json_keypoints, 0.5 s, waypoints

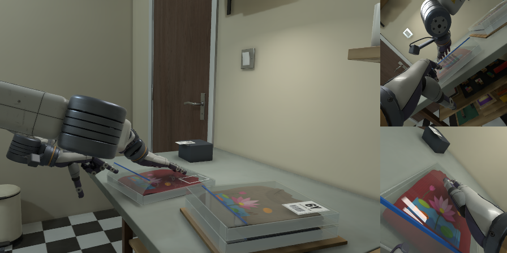R 615 -62 799, 15 4 -99, 95 27 15, 30, tips 55 104 74, 27 143 97, 4 154 101, -17 145 98, -40 123 85. L 446 -24 828, 53 -6 -85, -84 9 -53, 72, tips 15 12 123, 15 -106 124, 6 -44 74, -10 -40 66, -22 -39 60. Base. Camera 244 -919 1118, 49 86 -13, 87 -49 3
{"right": {"points": [597.3, -67.1, 917.7, 591.6, -68.7, 795.3, 638.7, -55.2, 803.0], "thumb": [55.4, 103.7, 74.4], "index": [26.9, 143.1, 97.1], "middle": [4.4, 153.5, 101.4], "ring": [-17.4, 145.2, 97.6], "little": [-40.0, 123.2, 85.1]}, "left": {"points": [382.5, -16.8, 929.4, 406.8, -20.1, 803.2, 484.6, -28.7, 852.2], "thumb": [15.0, 12.5, 122.9], "index": [15.1, -106.1, 123.5], "middle": [6.4, -43.8, 73.8], "ring": [-10.0, -40.3, 65.9], "little": [-21.5, -38.6, 59.6]}, "base": [0.0, 0.0, 0.000]}

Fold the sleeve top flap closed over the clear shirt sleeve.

{"right": {"points": [598.1, -67.4, 915.2, 591.5, -69.1, 793.1, 636.4, -56.4, 799.6], "thumb": [55.4, 103.9, 74.5], "index": [27.0, 143.3, 97.5], "middle": [5.2, 147.5, 108.5], "ring": [-17.3, 145.4, 97.2], "little": [-39.6, 122.6, 85.7]}, "left": {"points": [420.9, -11.3, 915.5, 441.5, -14.6, 788.7, 520.4, -22.6, 835.0], "thumb": [15.0, 11.7, 122.6], "index": [15.1, -106.6, 123.2], "middle": [6.4, -43.6, 73.5], "ring": [-10.0, -40.3, 66.1], "little": [-21.3, -38.7, 59.6]}, "base": [0.0, 0.5, 0.000]}
